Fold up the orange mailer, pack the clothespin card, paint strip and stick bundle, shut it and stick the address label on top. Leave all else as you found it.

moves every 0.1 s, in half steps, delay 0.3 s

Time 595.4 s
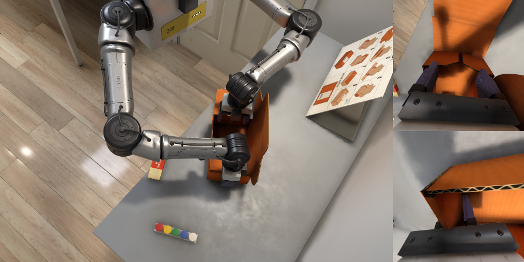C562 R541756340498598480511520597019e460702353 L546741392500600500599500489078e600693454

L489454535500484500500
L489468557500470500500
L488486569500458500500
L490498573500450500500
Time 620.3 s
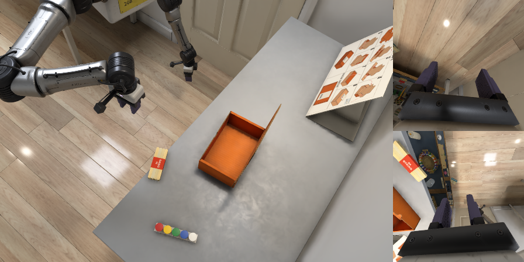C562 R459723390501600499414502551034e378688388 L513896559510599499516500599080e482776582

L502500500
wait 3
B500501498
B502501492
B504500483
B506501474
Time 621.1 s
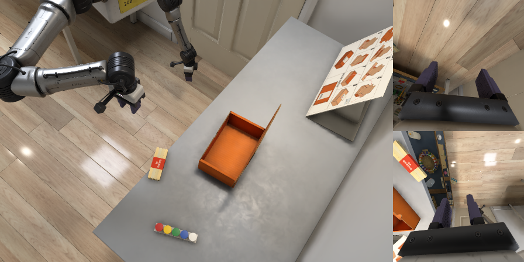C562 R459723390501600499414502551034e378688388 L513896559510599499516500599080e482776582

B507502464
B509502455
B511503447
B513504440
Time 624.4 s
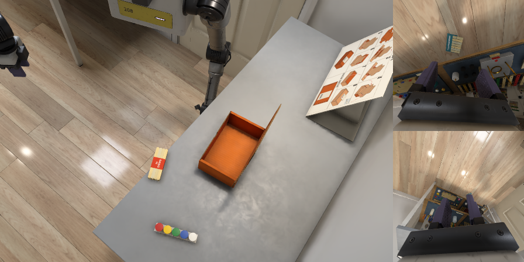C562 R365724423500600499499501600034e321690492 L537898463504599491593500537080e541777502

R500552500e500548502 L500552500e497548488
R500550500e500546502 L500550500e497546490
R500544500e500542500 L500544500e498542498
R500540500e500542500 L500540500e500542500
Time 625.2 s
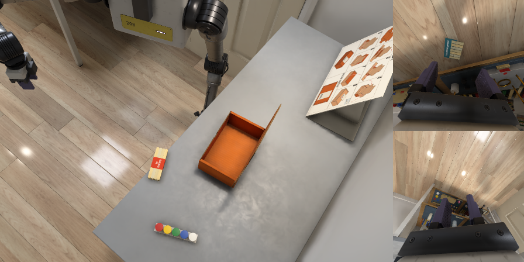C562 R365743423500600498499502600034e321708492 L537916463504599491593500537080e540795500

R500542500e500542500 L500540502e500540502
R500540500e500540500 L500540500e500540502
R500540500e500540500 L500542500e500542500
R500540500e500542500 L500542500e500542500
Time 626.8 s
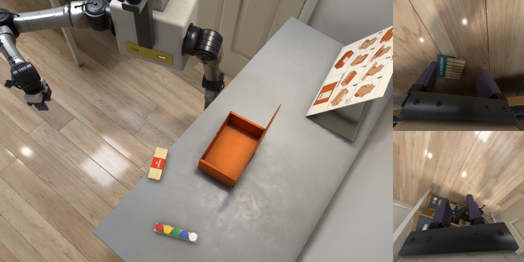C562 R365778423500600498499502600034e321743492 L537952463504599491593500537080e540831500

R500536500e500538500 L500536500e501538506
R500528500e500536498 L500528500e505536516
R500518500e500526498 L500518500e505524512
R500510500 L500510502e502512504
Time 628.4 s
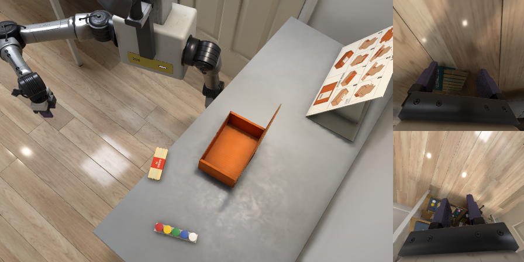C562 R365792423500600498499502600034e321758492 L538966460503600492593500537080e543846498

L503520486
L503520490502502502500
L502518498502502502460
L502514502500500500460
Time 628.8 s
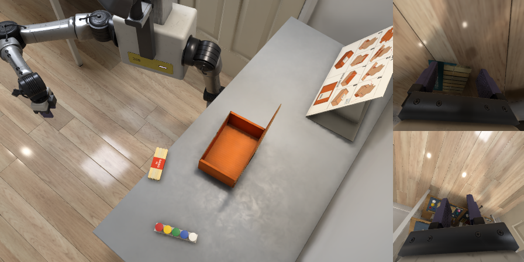C562 R365792423500600499499501600034e321758492 L540968456502600496594500535080e543847490

L500510502500500500460
L502506502500500498460
L510504505500500498460
L507508507500500498460
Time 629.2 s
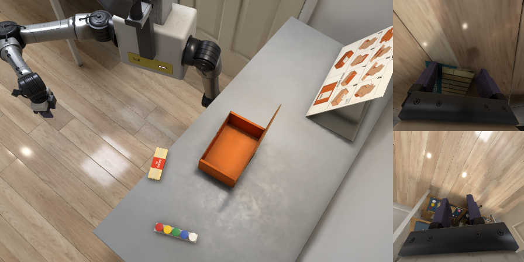C562 R365792423500600498499502600034e321757492 L540972454501600496594500534077e542848482

L504506504502500496490
L504506504502500496490
L504506504500500496490
hold
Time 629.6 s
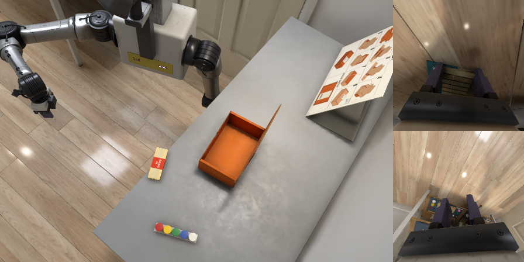C562 R365792423500600499499501600034e321758492 L540972454499600496594502534059e542848482

hold
hold
hold
L499486510
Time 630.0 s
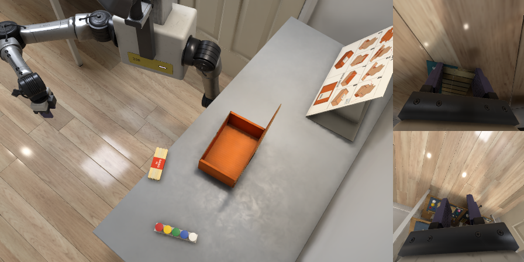C562 R365792423500600498499502600034e321758492 L540972454500600496594502534059e542848482

L493468515
L481464529
L475472538
L470478540
L467480537
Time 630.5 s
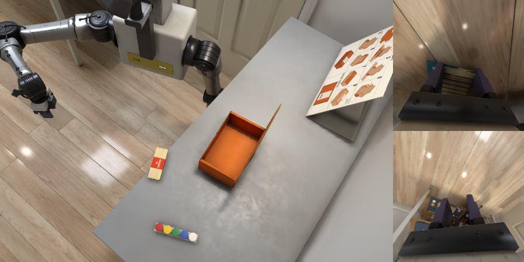C562 R365792423500600498499502600034e321758492 L539968456501600497594500534059e544847489

L468480539
L470482542
L470482544
L470484540
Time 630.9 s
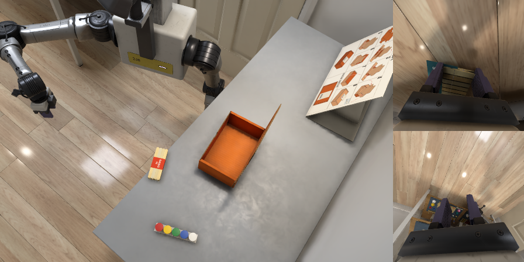C562 R365792423500600498499502600034e321758492 L533963464501600497594500534059e543845502

R500500500 L482490523
hold
hold
L502500498
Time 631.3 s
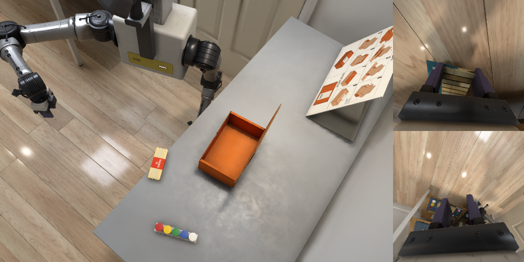C562 R365792423500600499499501600034e321758492 L527959473501600497594500534059e539842511

hold
R500496502 L500496504
R500488502e500486500 L498488502e504488498
R500478500e500476500 L500478500e502478496
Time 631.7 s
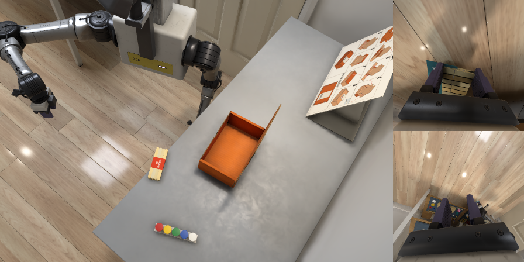C562 R365792423500600498499502600034e321758492 L527959473501600497594500534059e539841512

R500470498e500468500 L500470496e500468496
R500464498e500464500 L500464498e498464498
R500454500e500458500 L500456500e500456502
R500448500e500454500 L500448502e503452508
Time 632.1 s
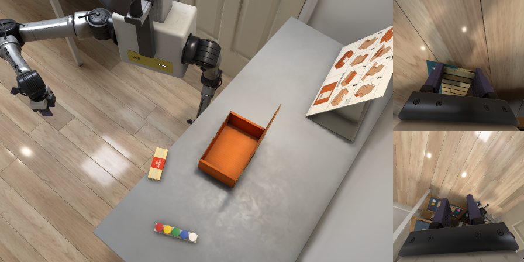C562 R365788423500600498499502600034e321755492 L527956474501600497594500534059e540839513

R500448500e500454498 L500446502e503452510
R500454500e500456500 L500454500e502456504
R500460500e500458500 L500460498e500460500
R500462500e500460502 L500462498e498462498
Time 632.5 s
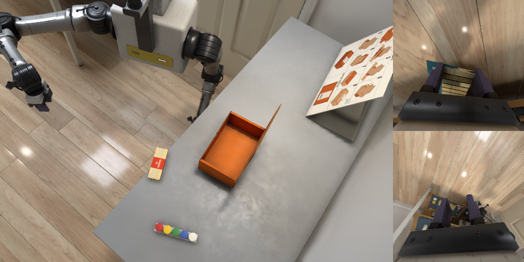C562 R365778423500600498499502600034e321746491 L527945473501600497594500534059e540830513

R500460500e500460500 L500460500e500460500
R500460500e500460500 L498460500e500460498
R500458500e500460500 L500458500e500458500
R500460500e500460500 L500460500e498458498
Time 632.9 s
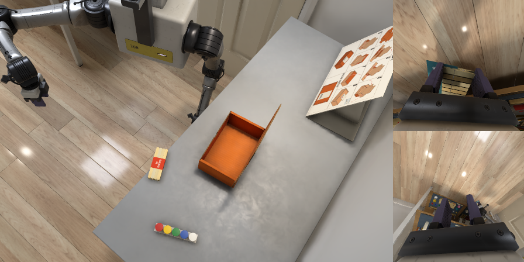C562 R365769423500600498499502600034e321737491 L527936473501600497594500534059e540821514

R500458500e500456500 L500458500e500458500
R500460500e500458500 L500458500e500458500
R500458500e500458500 L500456500e500458500
R500456500e500456500 L500456500e500456500
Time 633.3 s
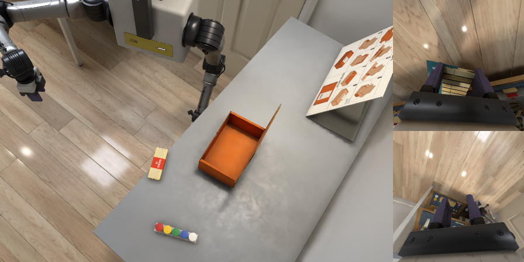C562 R365760423500600499499501600034e321728491 L527928473501600497594500534059e540812514

R500458500e500456500 L500458500e500458498
R500458500e500458500 L500458500e500458500
R500456500e500458500 L500458498e500458502
R500460500e500460500 L500460500e498460500
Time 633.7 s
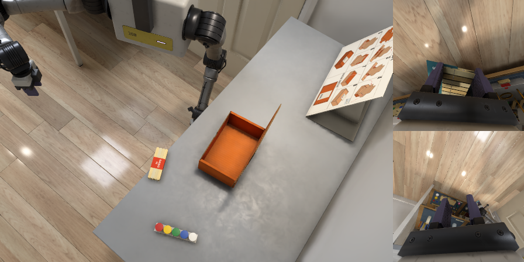C562 R365751423500600498499502600034e321719491 L527918473501600497594500534059e540802514

R500462500e500460500 L500460500e498460498
R500458500e500458500 L500458500e500458500
R500458500e500458500 L500458500e500458500
R500460500e500458500 L500460500e500458498
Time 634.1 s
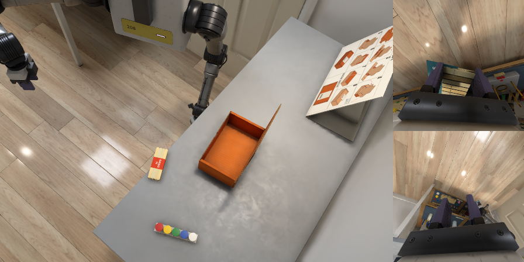C562 R365742423500600499499501600034e321710491 L527909473501600497594500534059e540794514

R500460500e500458500 L500460500e500458498
R500458500e500458500 L500458500e500458500
R500458500e500458500 L500458500e500458502
R500462500e500460500 L500462500e498460498
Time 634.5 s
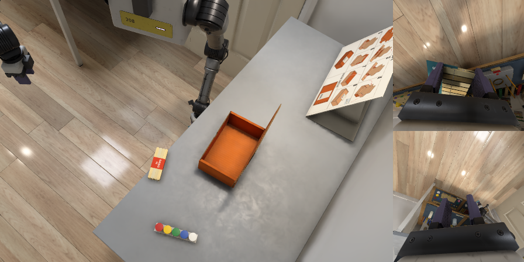C562 R365733423500600499499501600034e321701491 L527900473501600497594500534059e540785514

R500470500e500462502 L500470500e497464490
R500478500e500472502 L500478500e497472490
R500488500e500484500 L500488500
Re500496500
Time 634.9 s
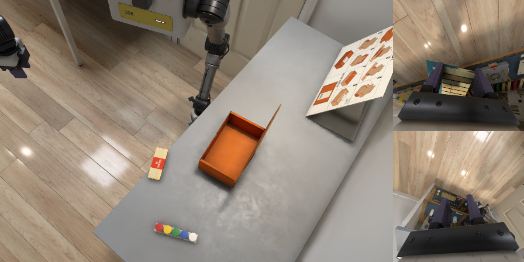C562 R365724423500600498499502600034e321692491 L527892473501600497594500534059e540776513

hold
hold
hold
hold
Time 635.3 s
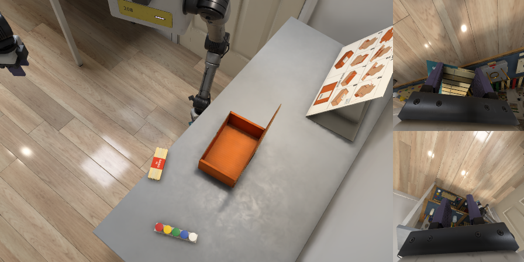C562 R365723423500600499499501600034e321688492 L527890473501600497594500534059e539772512

B500500502
B499499508
B499497517
B498494527
B497493536
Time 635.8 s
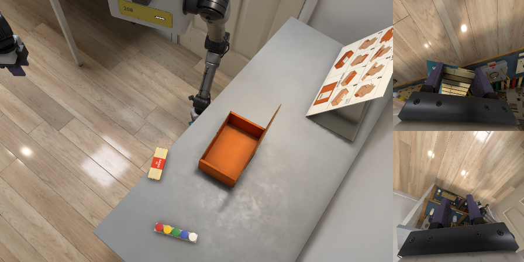C562 R365722422500600498499502600034e321688491 L527890474501600497594500534059e539772512

B496491545
B496490554
B495489561
B493488567
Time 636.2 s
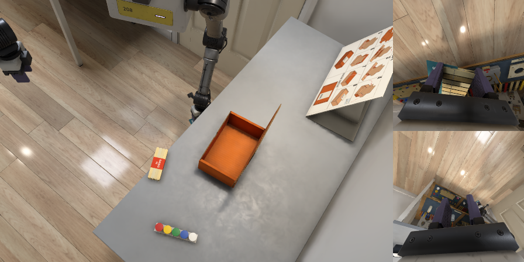C562 R371722415500600499490501600034e321688482 L527890480501600497591500542059e537772519

B492487571
B491486576
B489486579
B488487582
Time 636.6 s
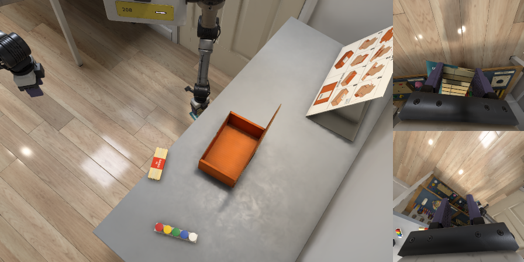C562 R385722401500600499472501596034e323688459 L526890494502600497581500559059e529772533

B487487582
B487488582
B486489580
B486491577
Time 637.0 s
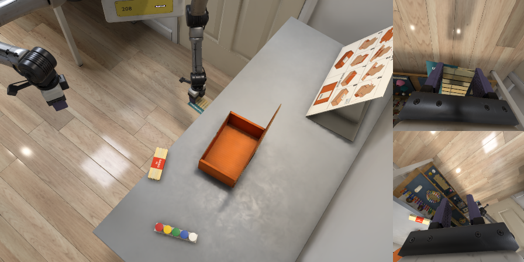C562 R406722390501600499450501587034e333688431 L522890514502600498565500576059e516772552

B487492573
B488493568
B488494562
B489496555
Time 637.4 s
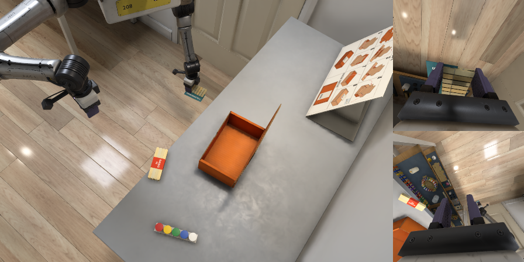C562 R431722386501600499431501572034e349688408 L514890533503600498545500589059e498772568

B491497547
B493498538
B494499529
B496499520
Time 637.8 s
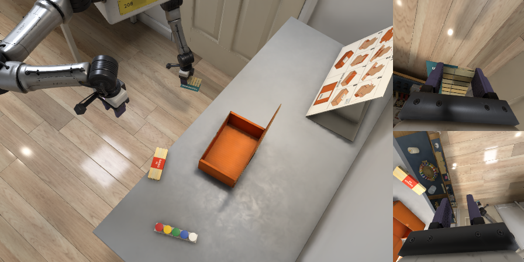C562 R450722387501600499419501559034e367688393 L505890547503600499529500596059e483772579

B498499511
hold
hold
hold
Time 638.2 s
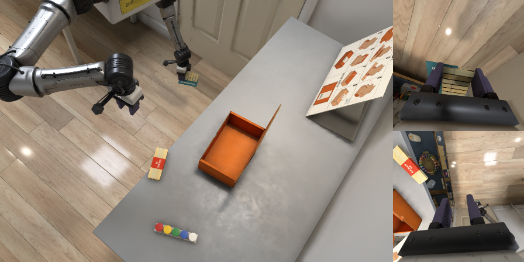C562 R459722389501600499415501552034e377688388 L502890553503600499521500598059e476772584

hold
hold
L508464473500516500500
L517428443500530500500
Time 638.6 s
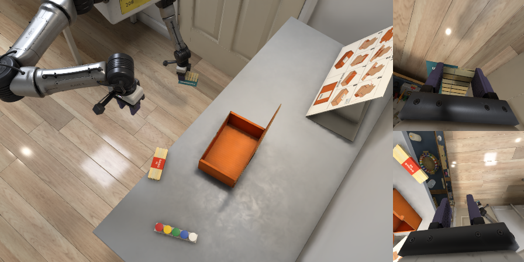C562 R459722389501600499415502552034e378688388 L502890553503600499521500598059e475772584

L520412431500536500500
L520412431500536500500
L520412431500538500500
L520414431500538500500
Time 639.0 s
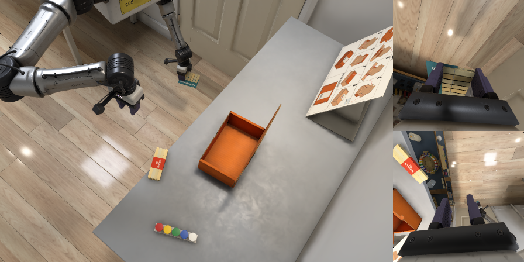C562 R459722389501600499415502552034e378688388 L504880545503600499534500594059e474771587

L522414434500538500500
L522414432500536500500
L522412432500536500500
L520412429500538500500
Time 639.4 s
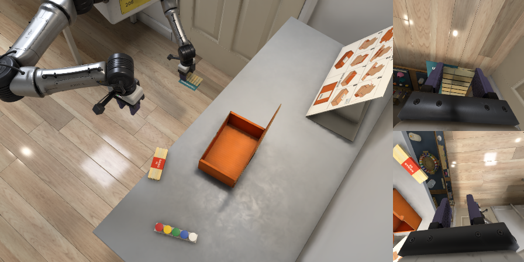C562 R459722389501600499415501552034e378688388 L507862531503600498558500581059e476769592

L520414431500538500500
L520414431500538500500
L522412432500536500500
L522412432500536500500
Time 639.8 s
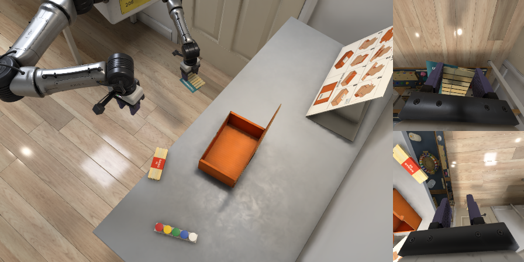C562 R459722389501600499415501552034e378688388 L511843516502600497578500562059e483771591

L518412431500536500500
L516412435500536500500
L511410437500538502500
R502502496500502500518 L509410441500536500500
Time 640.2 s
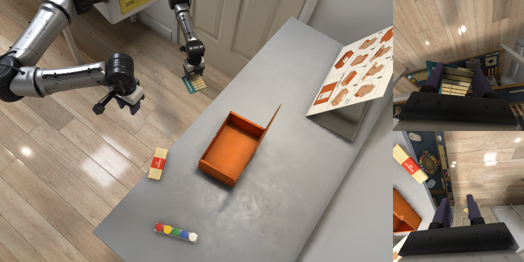C562 R459722389501600499415502552034e378688388 L516824502502600497592500539059e493775584

R519510471500516500500 L506414448500532500500
R535518447500530500500 L500420454500530500500e566504437
R542522437500536500500 L498424456498528500500e645480444
R544522438500536500500 L499428464500526500500e696454443
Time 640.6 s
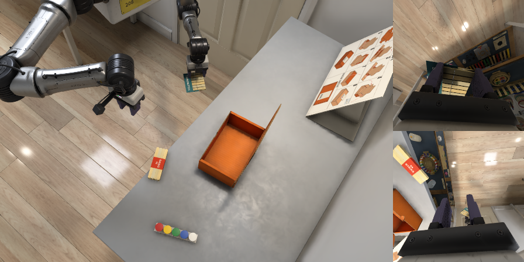C562 R460723388501600499416502554034e378688388 L518805489501600496599500513059e504779570

R543522439500536500500 L502430472502526502500e678436435
R544524436500538500500 L495424469502528504500e645428420
R545528424500544500500 L483412462500530504500e627416401
R554530414500548500500 L483402460500530502500e608408391
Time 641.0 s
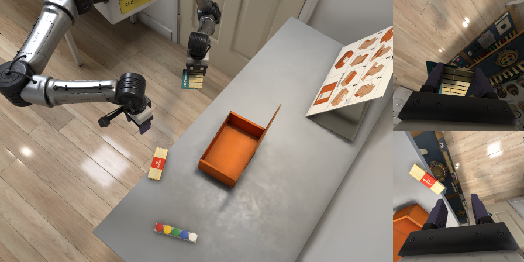C562 R468727374501600499432501574052e386690385 L517788480501600496600498492059e531775557

R558530413500548500500 L489396459502526502500e584404389
R558530415500550500500 L489396459502518502500e563404393
R556532414498550500500 L484398458500508502500e549400398
R554530414498548500500 L482402456e538396407
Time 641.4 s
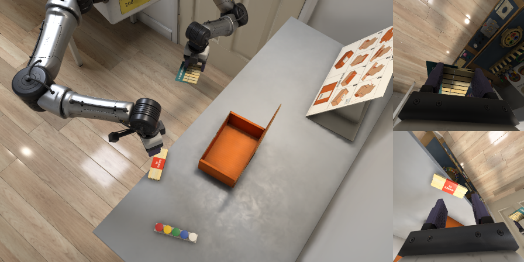C562 R479733358500600500459500591052e399692383 L514769473500600496596499470059e558758537

R553528418498546500500 L488408453e531392418
R546524432498538500500 L493414445e526386428
R525514464498522500500 L496422433e520378433
R507504489 L499432420e513374441
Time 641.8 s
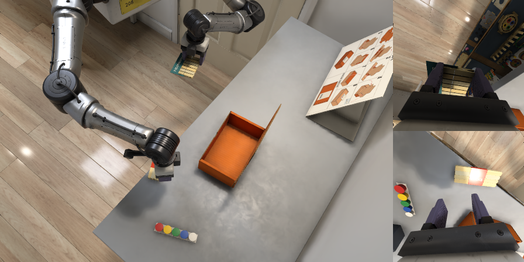C562 R490740340500600501494499600052e418694383 L511748464499600497594499465059e569737515

L506456404e500386448
L515476395e492398455
L523490392e480428456
L522498404e473468462
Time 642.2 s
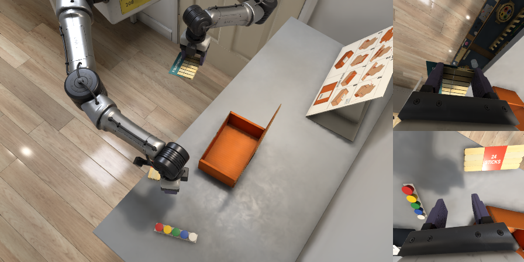C562 R495742333500600500508500600052e432695385 L511732449499600497594500465059e573711500

L511502445e480496476
Le495500494
L502504500
hold
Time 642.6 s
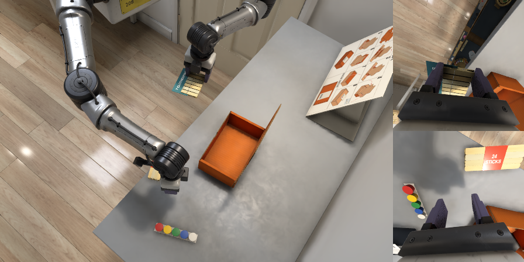C562 R495742333500600500508500600052e432695385 L515730428499600497594500465059e569696491

hold
hold
R500498498 L498500498
R500498498 L498500498
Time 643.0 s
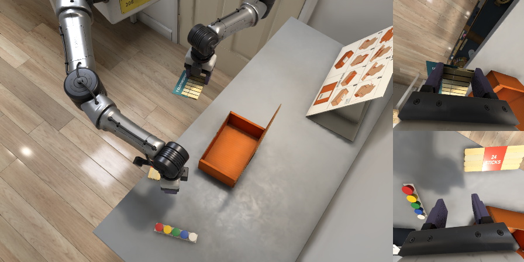C562 R495742333500600500508500600052e432695385 L515731427499600497594500465059e569696490

L498500498
hold
hold
hold
